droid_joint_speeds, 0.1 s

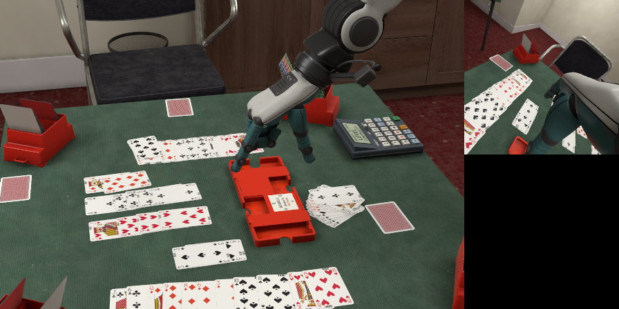R joints -30 33 -14 116 13 -7 1, 858 80 170, 4 0 -100, 99 10 4, 72, tips 15 -12 123, 15 106 124, 6 43 75, -10 40 66. Camera 1093 1008 735, -16 -85 -50, -98 19 0

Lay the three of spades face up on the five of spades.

done
